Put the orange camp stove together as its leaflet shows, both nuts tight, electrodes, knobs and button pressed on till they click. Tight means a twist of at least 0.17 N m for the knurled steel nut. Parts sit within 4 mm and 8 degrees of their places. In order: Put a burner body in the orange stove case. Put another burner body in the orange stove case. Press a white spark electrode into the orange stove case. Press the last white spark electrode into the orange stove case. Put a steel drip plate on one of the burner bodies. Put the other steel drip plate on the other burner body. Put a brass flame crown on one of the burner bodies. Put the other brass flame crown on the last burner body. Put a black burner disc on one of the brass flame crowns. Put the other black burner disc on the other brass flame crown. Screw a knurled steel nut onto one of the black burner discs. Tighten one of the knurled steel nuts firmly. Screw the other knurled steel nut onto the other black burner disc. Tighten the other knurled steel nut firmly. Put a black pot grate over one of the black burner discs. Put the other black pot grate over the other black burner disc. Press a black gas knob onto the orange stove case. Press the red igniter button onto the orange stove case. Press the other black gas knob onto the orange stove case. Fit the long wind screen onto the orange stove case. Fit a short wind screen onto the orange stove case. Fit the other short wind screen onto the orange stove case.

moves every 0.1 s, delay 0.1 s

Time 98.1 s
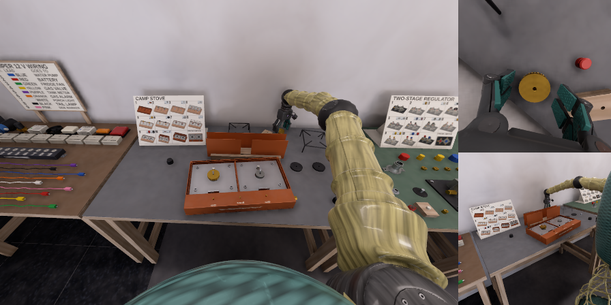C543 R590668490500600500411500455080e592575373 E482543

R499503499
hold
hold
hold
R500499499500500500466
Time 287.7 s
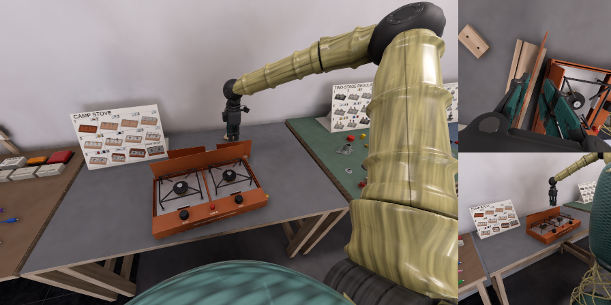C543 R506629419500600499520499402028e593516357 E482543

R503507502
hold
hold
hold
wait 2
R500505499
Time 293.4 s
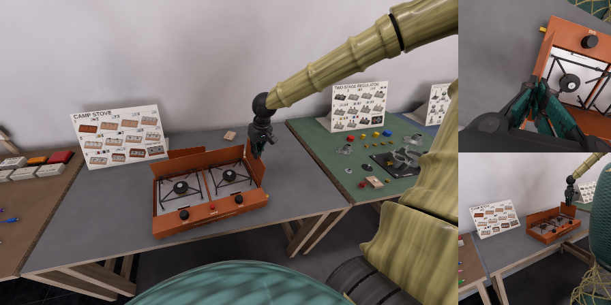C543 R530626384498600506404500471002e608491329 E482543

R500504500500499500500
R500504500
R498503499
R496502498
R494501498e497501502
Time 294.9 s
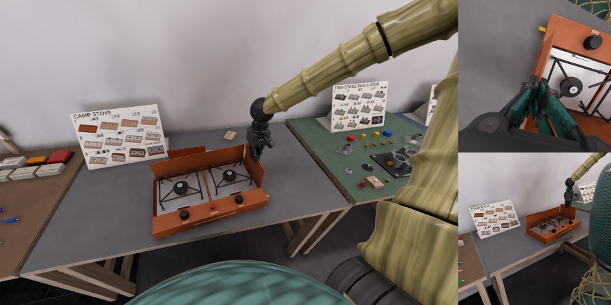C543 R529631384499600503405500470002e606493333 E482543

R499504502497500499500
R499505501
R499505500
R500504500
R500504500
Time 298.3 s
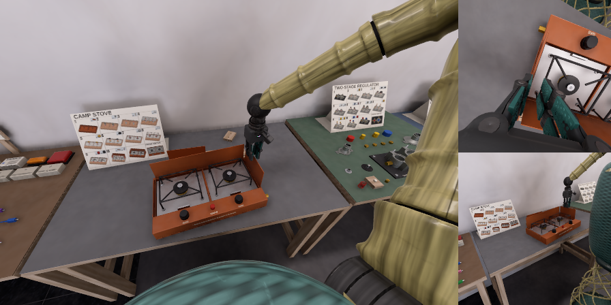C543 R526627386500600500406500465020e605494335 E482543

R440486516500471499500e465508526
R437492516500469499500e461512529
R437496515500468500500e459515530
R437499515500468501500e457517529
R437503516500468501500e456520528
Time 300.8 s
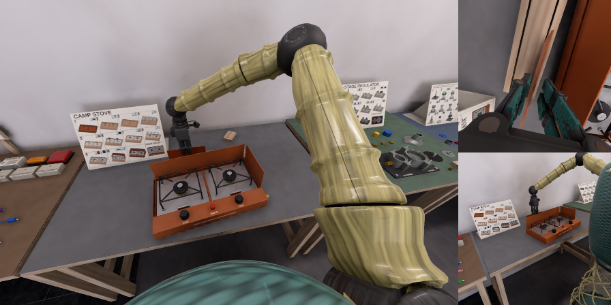C543 R447642408500600500519500402024e546526370 E482543

hold
R500500499500500500476
hold
hold
R499499500
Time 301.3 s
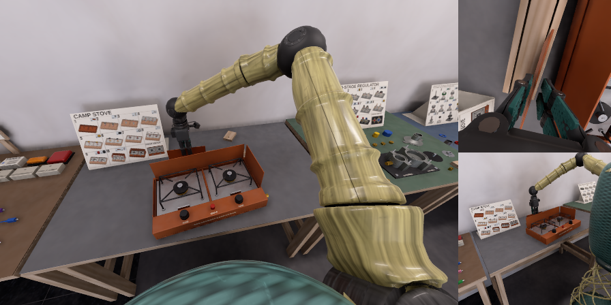C543 R447642408500600500519500402010e546527370 E482543

hold
hold
hold
hold
R500492500
R500482499
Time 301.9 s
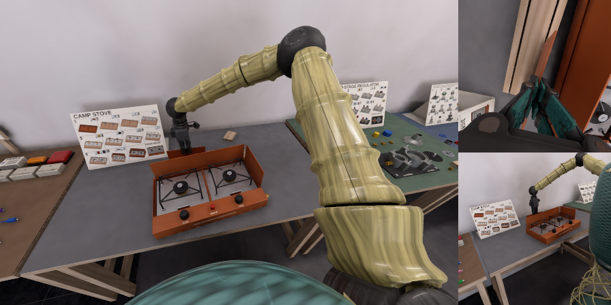C543 R447642408500600500519500402002e546527370 E482543

R500466498500501500500
R499453497500502500500e508478490
R497443494500505500500e508473487
R495439489500507500500e506469484
R492438483500511500500e502466481
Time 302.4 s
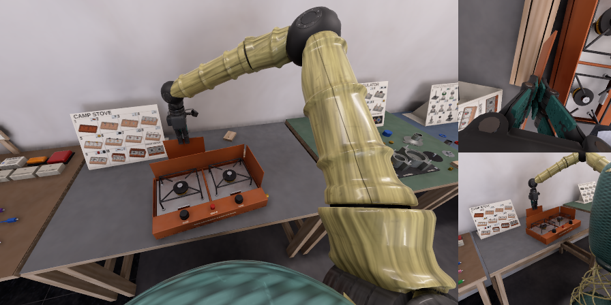C543 R446622406500600500515500401002e549516365 E482543

R489442477500516500500e497465478
R484455470501521500500e491466476
R482470464501526500500e486468476
R480482460501528501500
R480488459501529501500
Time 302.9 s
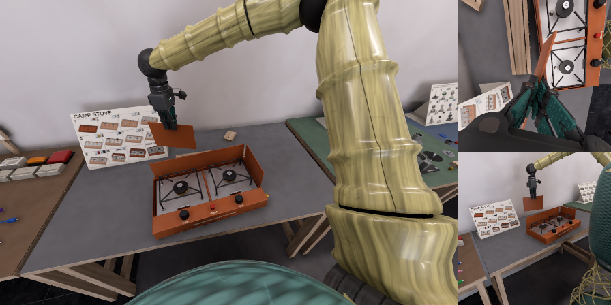C543 R440596393500600502481502402002e547497353 E482543

R480491458500530501500
R480493458500530502500e477474472
R480499458501530502500e475476471
R480507459501529502500
R480518459500529502500
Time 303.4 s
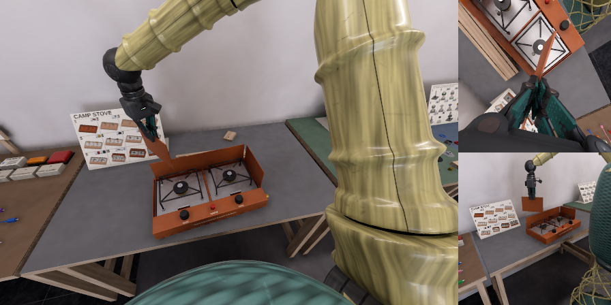C543 R429592370499600505431502428002e533482337 E482543

R481529460500528502500
R484541467501523502500e458496478
R488548477501517502500e460505488
R494547487500510501500
R498540495
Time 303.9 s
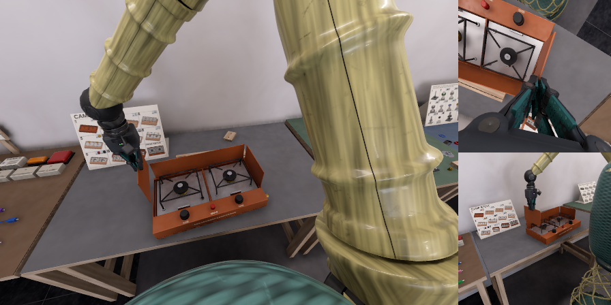C543 R420610351498600507406501467002e512477324 E482543

R500528499
R501518500500500500500
R501510500
R500505500
R500502500
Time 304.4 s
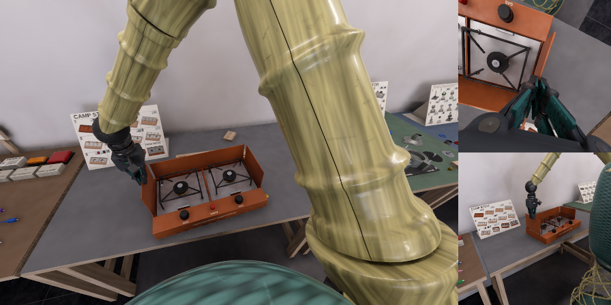C543 R419625350498600506405500470002e502482325 E482543

hold
hold
hold
R499500499
R499502498500501501500
R500504497
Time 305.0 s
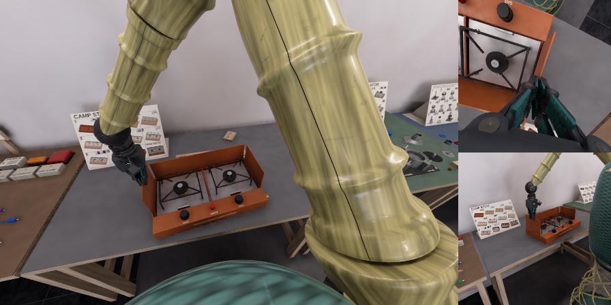C543 R419626350498600506405500470002e502482325 E482543

R500504498
R501506500
R503506501
R505505501e501501501
R506504500e501500500
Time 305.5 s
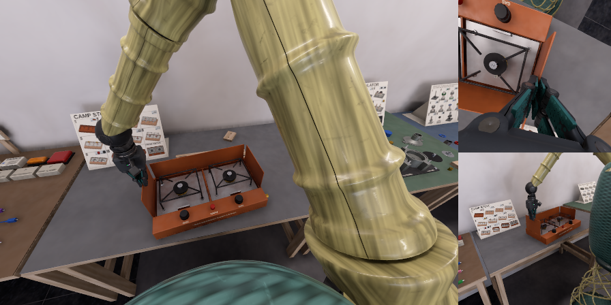C543 R419627349498600505404499471003e502483326 E482543

R505505499e497499496
R502506497e492500494
R499499500500500500500
hold
hold
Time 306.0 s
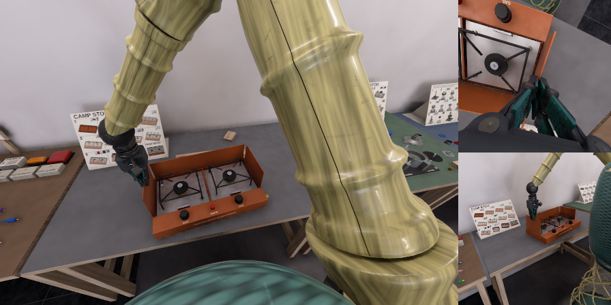C543 R420627350496600505404498472002e504483327 E482543

R501500499
hold
hold
R499495500501500500500
R498490499
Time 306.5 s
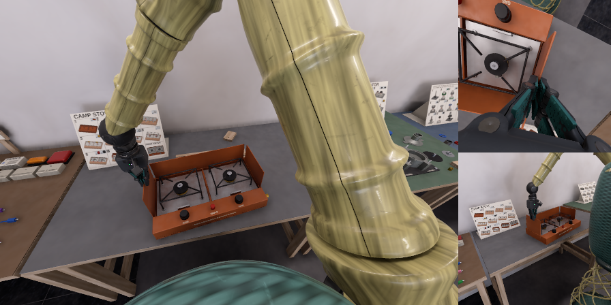C543 R420627350496600505404498472002e504483327 E482543

R495488498503500500500
R494490498504499500500
R495494498
hold
hold
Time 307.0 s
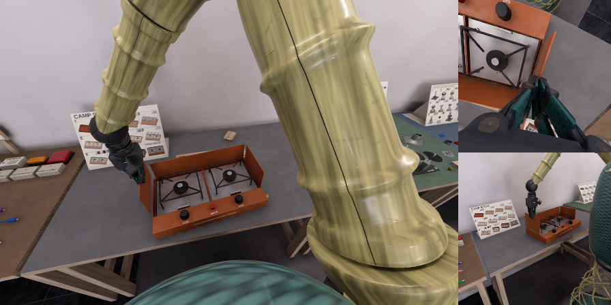C543 R418622349496599510404499471002e503480322 E482543

hold
hold
R501501500501500500500
R502503501
R503504502501499500500
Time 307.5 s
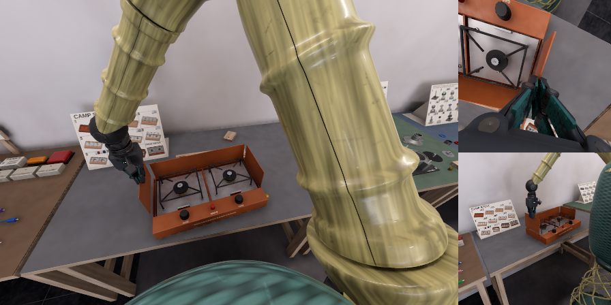C543 R418623349496599510404499471002e502480321 E482543

R502505501
R501505500
R500505499
R499505499
R501504500
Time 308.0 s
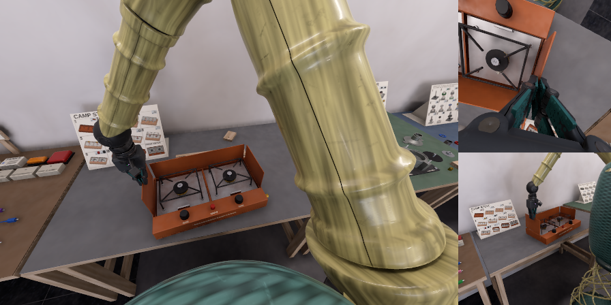C543 R419626350496599511405499470002e501480321 E482543

R503503501
R505503501501500500500
R506503501e499499499
R503504501e496500498
R499506500e492501495
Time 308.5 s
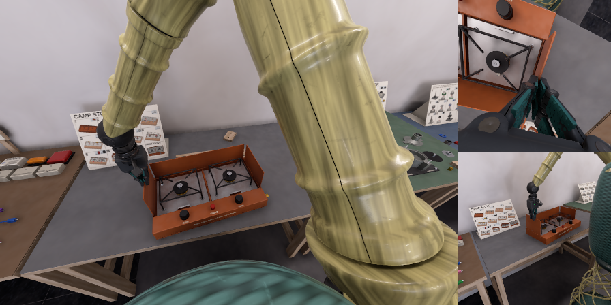C543 R421627350496600509404499471002e502481324 E482543

R498503498e493501496
R499500496e496500497
R500499495e499499497
R501500494e499499497
R501500495
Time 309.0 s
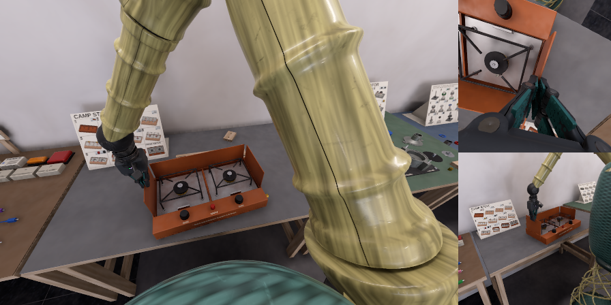C543 R420628349496599511405500470002e500481321 E482543

R500502499498500499500
R499504501496500499500
R499505502495500499500
R500504502496500499500
R499504501496500499500
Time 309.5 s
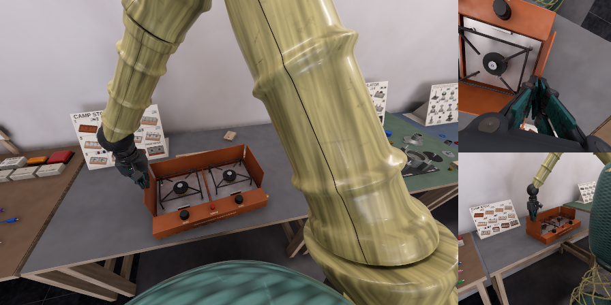C543 R420630349497600508405500470002e500483324 E482543

R499504501496500499500
R499505502496500499500
R500505501497500499500
R500505500
R500505500
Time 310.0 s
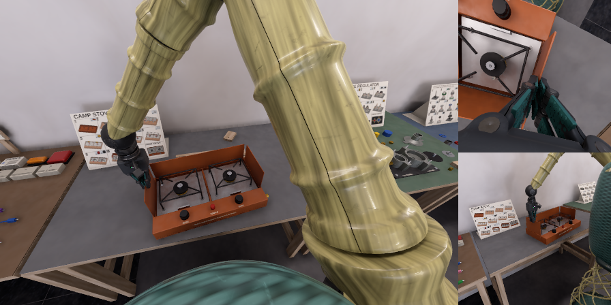C543 R419632350498600503405499470002e501487330 E482543

R499505500
R500505501
R500505501
R500505501
hold
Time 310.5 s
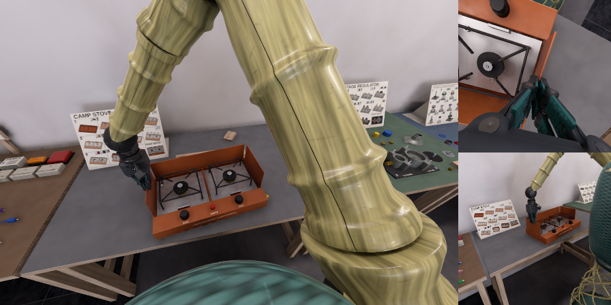C543 R419635351499600503405499470002e500489331 E482543

hold
R500500500
hold
hold
R500500500
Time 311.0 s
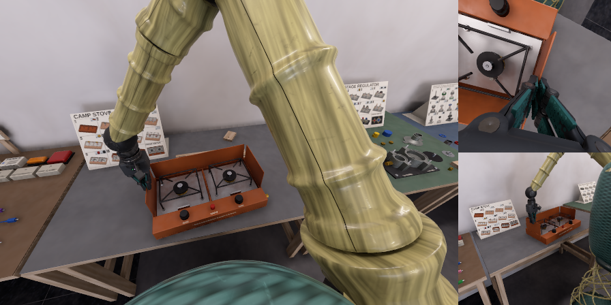C543 R419635351499600503405500470002e500489331 E482543

R500499500
hold
hold
hold
R500500500500500500514
hold
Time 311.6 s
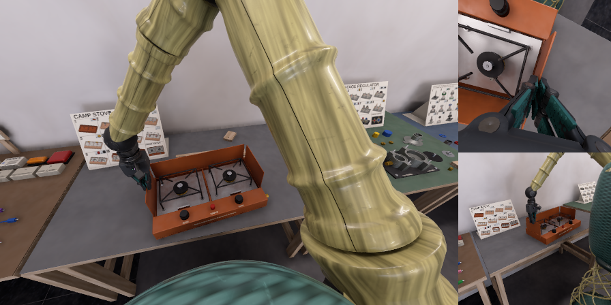C543 R419635351499600503405500470002e500489331 E482543

hold
hold
R500500499
hold
hold
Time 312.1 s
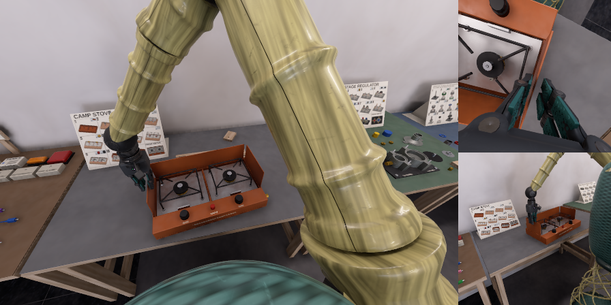C543 R419635351499600503405500470020e500489331 E482543

hold
R501496498500500500504
R502490495500500500517
R503477490499500500500
R505465485499500500512
R506454481499500500500e527476487
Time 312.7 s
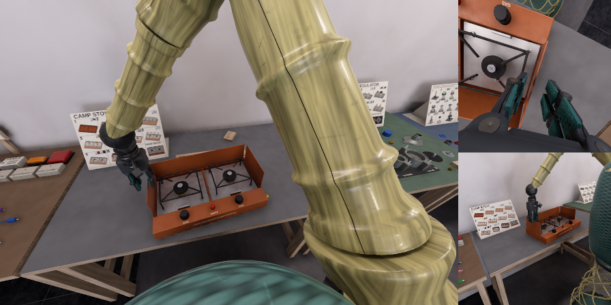C543 R420628348499600502405499470040e503486329 E482543

R507450479498500499500
R506455482
R505463486498500500500
R503475489
R502484494
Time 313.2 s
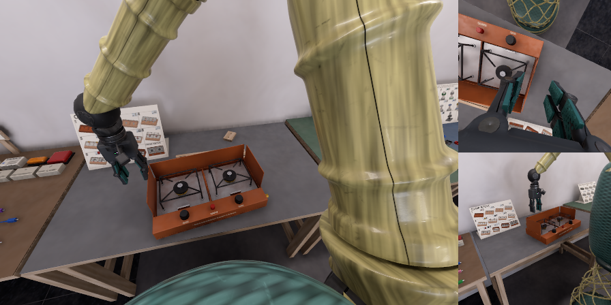C543 R424605339498600500405498470049e516473321 E482543

R500492497
hold
R500499499
hold
hold
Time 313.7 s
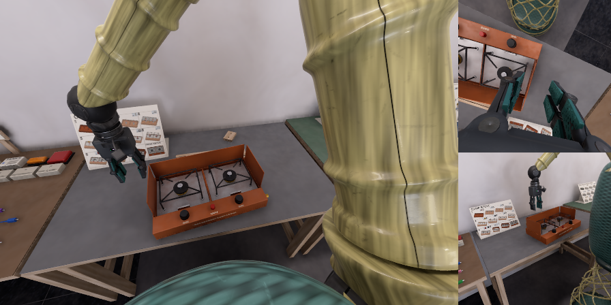C543 R424602337499600499405499470049e519471319 E482543

hold
hold
hold
hold
R500500500
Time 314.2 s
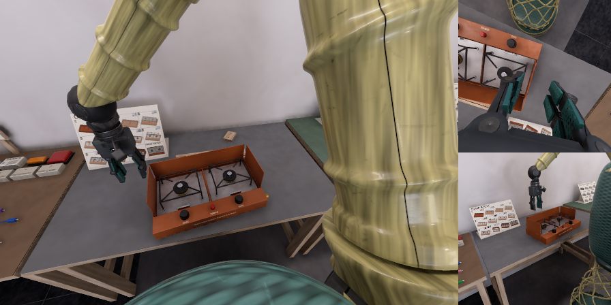C543 R424602337499600499405499470049e519471319 E482543

hold
hold
hold
hold
hold
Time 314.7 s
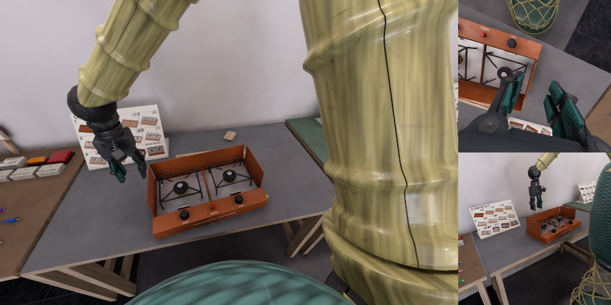C543 R424602337499600499405499470049e519471319 E482543

done
